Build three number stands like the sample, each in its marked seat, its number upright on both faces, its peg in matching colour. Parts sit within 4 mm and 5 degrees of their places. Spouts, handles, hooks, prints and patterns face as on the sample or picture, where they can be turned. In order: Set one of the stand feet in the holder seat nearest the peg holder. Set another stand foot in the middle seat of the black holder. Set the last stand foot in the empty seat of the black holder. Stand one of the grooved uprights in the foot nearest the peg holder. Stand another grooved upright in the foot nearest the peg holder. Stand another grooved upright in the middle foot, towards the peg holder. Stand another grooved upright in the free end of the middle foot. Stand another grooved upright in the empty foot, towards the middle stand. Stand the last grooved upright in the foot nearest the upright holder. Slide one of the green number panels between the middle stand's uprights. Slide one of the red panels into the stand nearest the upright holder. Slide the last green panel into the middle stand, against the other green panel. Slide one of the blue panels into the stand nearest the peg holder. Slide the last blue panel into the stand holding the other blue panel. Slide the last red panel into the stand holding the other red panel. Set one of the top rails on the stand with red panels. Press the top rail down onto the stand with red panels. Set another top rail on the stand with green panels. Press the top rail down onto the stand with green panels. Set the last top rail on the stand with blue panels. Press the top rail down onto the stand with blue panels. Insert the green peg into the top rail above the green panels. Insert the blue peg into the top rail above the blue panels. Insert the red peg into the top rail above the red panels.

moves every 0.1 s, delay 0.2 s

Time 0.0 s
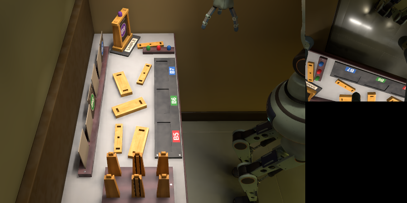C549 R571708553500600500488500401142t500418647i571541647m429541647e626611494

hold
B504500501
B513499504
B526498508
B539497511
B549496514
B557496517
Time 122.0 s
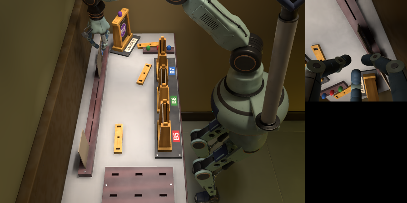C549 R437725532500600500449501586021t500482647i516509647m484509646e518641508

R498524501
R500514500
R500507500
hold
hold
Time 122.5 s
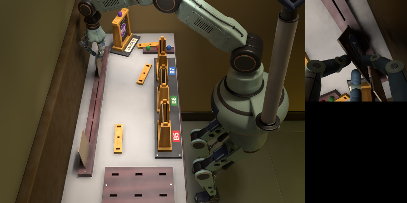C549 R433739535500600500449500586020t500482647i515509647m484509646e512650510

hold
R502500500
R503499500
R502499500
R501500500
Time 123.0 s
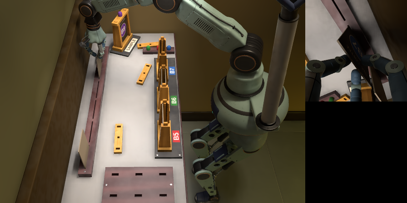C549 R433739535500600500449500586020t500482647i515509646m484509646e512649510

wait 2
Rt500505500i496497500m504498500
hold
Rt500505500i496497500
Rt500505500i495497500m504498500
Rt500505500m504498500
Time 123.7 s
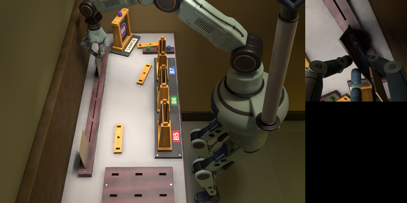C549 R433739535500600500449500586014t500486647i513507647m487508646e512649510

Rt500505500i495497500m504498500
Rt500506499i499500499m504497500
Rm504497500
Rt500502499m505497500
Rt500503498i495496497m503499498
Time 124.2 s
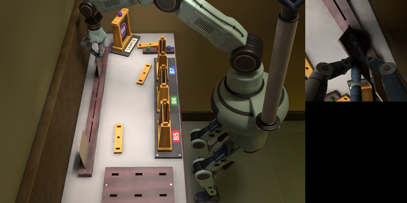C549 R433739535500600500449500586004t500491647i510506648m491505647e512649510

Rt500506497i490494496m506497496
Rt500507497m507496495
R500499500i491495496
hold
R500499500m506497496
R500499500i492494495
R500498500
R500494500
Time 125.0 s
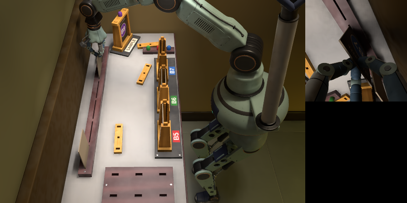C549 R433739535500600500449500586001t500493647i509506647m493504646e512649510

R501488500
R503476501
R507465501
R520457501
R533453502500500501500
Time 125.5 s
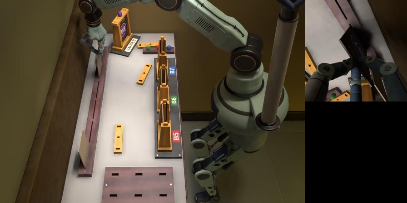C549 R434733535500600500449500586001t500493647i509506647m493504646e514646509

R548449503
R558449504500500501500
R562452504499500501500
R563455504499500501500
R564463504
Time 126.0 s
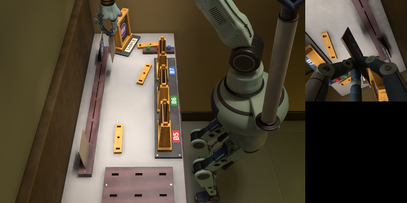C549 R454708536498600501449498586001t500493647i509506647m493504646e534625505

R564474504500501500500
R562487504500501500500
R561495504500500501500
R552501503
R541503502500500500500
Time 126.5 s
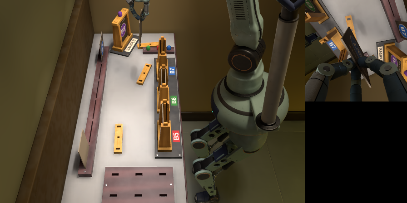C549 R487691539495600500450497586001t500493647i509506647m493504646e564609495

R526506502
R513507501
R504506501
R501504501
hold
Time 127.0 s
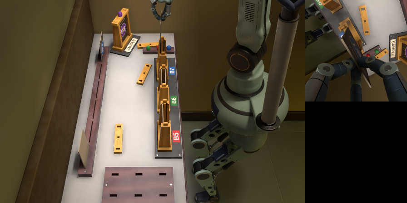C549 R506693540493600500450497586001t500493647i509506647m493504646e577607488

R500500500
hold
hold
R499499499500497500500
R499498499499494500500
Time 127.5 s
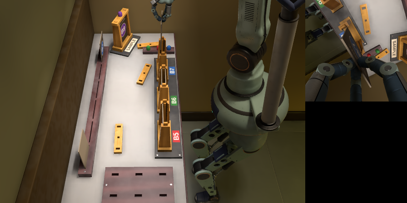C549 R507694540494600500450497586001t500493647i509506647m493504646e576607488

R500500499499495500500i493493496
R500502500
hold
hold
hold
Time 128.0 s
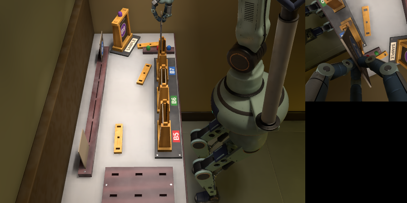C549 R506694539494600499444497583001t500493647i510506647m493504646e576607488

R500501500
R500502500500501500500
R500504500
R500506500
R500509500
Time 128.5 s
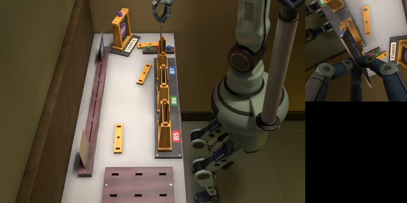C549 R506695539494600499445497583001t500493647i510506648m493504646e576607488

R500510500
R500509500
R500508500
hold
hold
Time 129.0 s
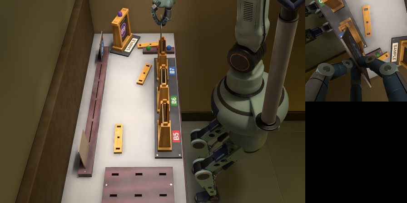C549 R506699539494600499445498584001t500493647i510506648m493504646e575607489

hold
R500507500
R500515500
R500525500
R500535500
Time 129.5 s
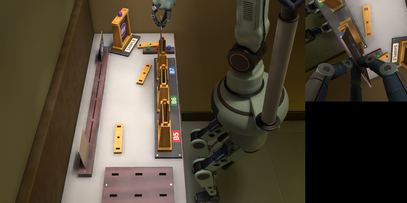C549 R506701539494600499445497584001t500493647i510506648m493504646e574607490

R500542500
R500544500
R500541500500500500500
R500537499
R500527499
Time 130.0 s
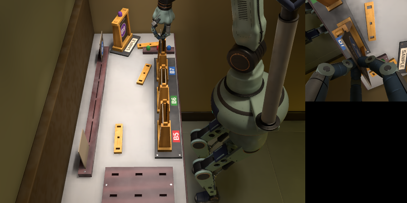C549 R506720540494600499445498584001t500493647i510506648m493504646e567609495

R500517500
R501509500
hold
hold
hold
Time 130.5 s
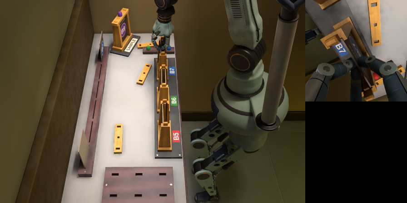C549 R506734539494600499445498584001t500493647i510506648m493504646e560611500

R499499501t500503498i496497498m503498498
Rt500499500i499500500m501500500
R499499500t500498500i502501500m498501500
R500497500t500496500i504502500m496502500
R500492500t500489500i508504499m492505500
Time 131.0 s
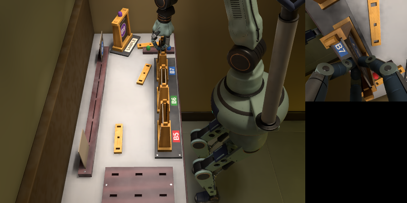C549 R506734539494600499445498584003t500492647i511506648m492504646e559611500

R500487500i506503499m492505500
R497482501500499500500t500494499i502501499m495503500
R491480503500497499500
R479487507500492499500
R465495511501487499500
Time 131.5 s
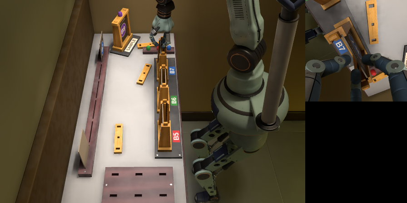C549 R505727540494600499444498583021t500481647i517510647m484508646e562610498

R453500516501483499500
R445500519501479500500
R442500520501478500500
R440500520501477500500
R440501521501477500500
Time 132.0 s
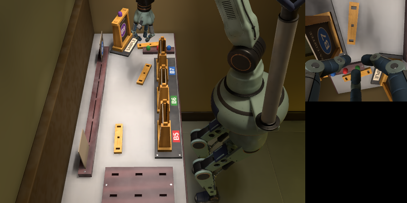C549 R483725548496600499422498563021t500481646i516509647m484509646e550616505

R439501521501477499500
R440500520502478500500
R440500520501478500500
R446502519501480500500
R452505517501482500500
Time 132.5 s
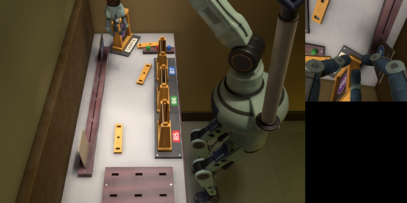C549 R450725558499600499403500525021t500481646i516509647m484509646e526635517

R464513513501486501500
R477522508500491501500
R489526504500496501500
R496527501
R499520500
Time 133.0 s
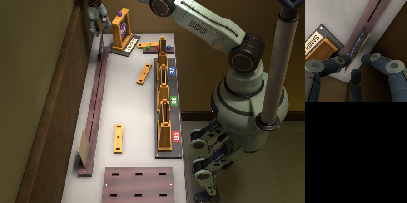C549 R431732565501600500400501499021t500481646i516509647m484509646e509665526

R500511500
R500505500
hold
hold
Rt500504501i496498500m504499501
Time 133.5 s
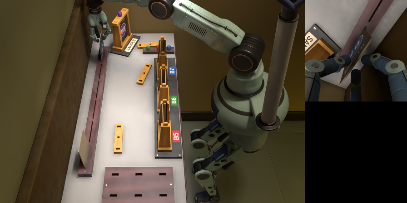C549 R431739565500600500400500499021t500481646i516509647m484509646e508668527

Ri495497500
Rt500505500m504498500
Rt500506500i495497500m505497500
Rt500506500i495497500m505497500
Rt500505500i495497500m505497500
Rt500500499i499499499m506496499
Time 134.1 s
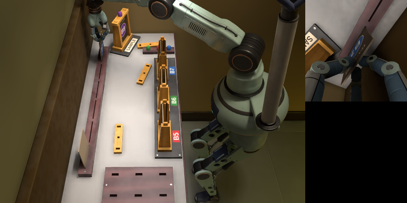C549 R431739565500600500400500499008t500488647i510506647m489506647e508668527

Rt500503498i497498498m503497498
Rt500507497i494495496m505496496
Rt500508497i492495496m506495495
hold
Rm506495496
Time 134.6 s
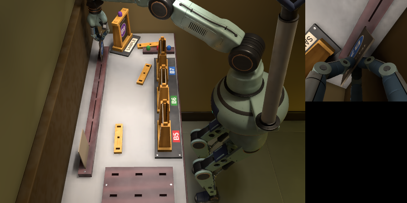C549 R431739565500600500400500499002t500490647i507505646m493505647e508668527

R500499500i494495497
R500498500
R500498500
R500495500
R500490500
R502479500
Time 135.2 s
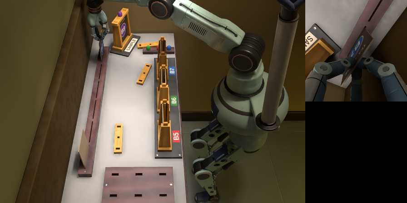C549 R431739565500600500400500499001t500490647i506505647m494505646e508668527

R505468499
R515459495500500499500
R526456491
R540451487500500499500
R550451483
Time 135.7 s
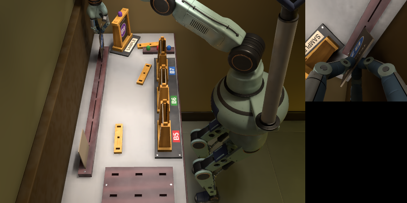C549 R433726564500600500400500499001t500490647i506505647m494505646e511660525

R555453482500500498500
R558454481
R558460480500500497500
R558468480
R558480481499500497500
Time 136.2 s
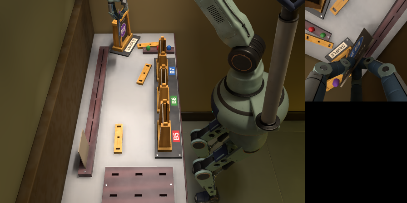C549 R459700556501600500400501499001t500490647i506505647m494505646e534627513

R556491482
R556497482500500497500
R554499482
R546502484
R538503488499500498500
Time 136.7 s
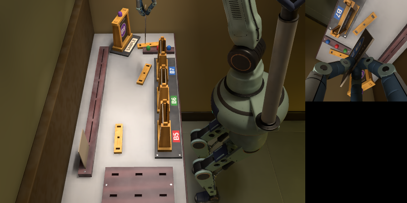C549 R490691546504600501400504499001t500490647i506505647m494505646e560611499

R524505493
R511507497
R504506499
R501504500500500499500
hold
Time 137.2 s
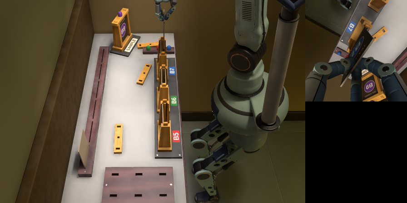C549 R508693540506600500400506499001t500490647i506505647m494505646e572607491

hold
hold
R500500500499500500500
R501500500499499501500
R501501500498499502500
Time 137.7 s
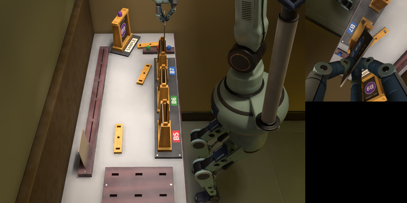C549 R508694540507600500400507499001t500490647i506505647m494505646e572607491

R501501500
R501504500
R501507500
R500509500
R500509500
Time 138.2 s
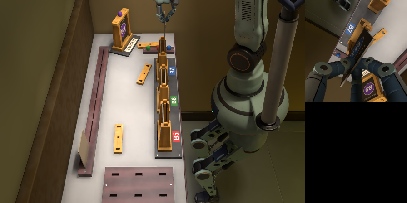C549 R508695540505600498400505498001t500490647i506505647m494505646e572607491

R500509500
R500508500
R500505500
hold
hold
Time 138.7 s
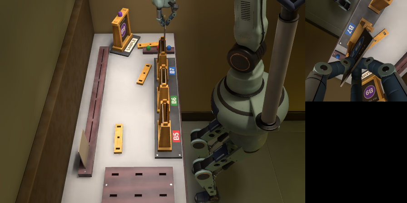C549 R508700540505600498400505498001t500490647i506505647m494505646e571608492

hold
R500506500
R500514500
R500524500
R500533500
R500539500
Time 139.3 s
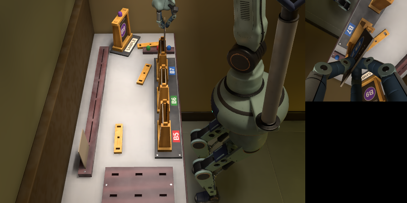C549 R508703540505600498400505498001t500490647i506505647m494505646e570608492

R500541500
R500539500
R500534500
R500525500
R500517500
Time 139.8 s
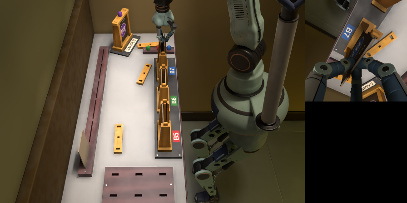C549 R508724540505600498400505498001t500490647i506505647m494505646e562610498

R500508499
hold
R500500500
hold
Rt500506497i496497497m505497497
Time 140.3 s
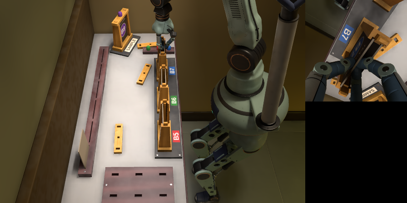C549 R508732540505600498400505498001t500490647i506505647m494504646e558612501

R501499500t500502499i498499499m502499499
Rt500499500i501501500m499500500
R501499500t500497500i503501500m497501500
R501497500t500495500i504502500m495502500
R501492500t500492499i509504500m491505500
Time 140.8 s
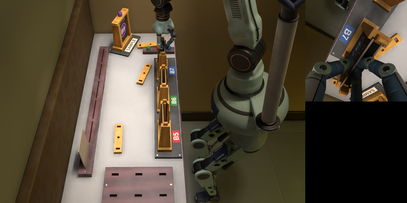C549 R509732540505600498400505498004t500488648i507505647m493505647e558612501

R500487500t500495499m492504500
R498480497i505502500m495502500
R495476492499502500500m499500500
R489481480500505500500
R481489468501508500500
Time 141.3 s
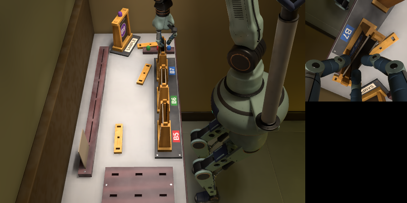C549 R508724539505600498400505498021t500481646i516509647m484509646e561610498

R474496457501510500500
R469499451500511500500
R467500447500513500500
R467501447500513501500
R467500446500513501500
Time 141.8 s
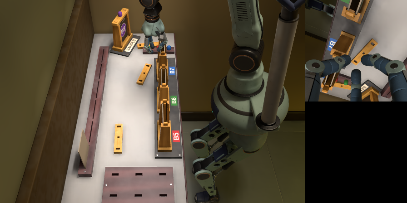C549 R496720518505600499401505515020t500481646i516509647m485509646e562610494

R467500446500513501500
R467501446500513501500
R467501447500513501500
R466501445500513501500
R466501446499513501500
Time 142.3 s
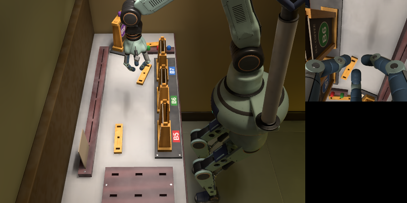C549 R478720489503600499408503539020t500481646i516509647m485509646e553613490

R467500447499513501500
R467500447500513501500
R467501447500513501500
R467501447500513501500
R467501446500513501500
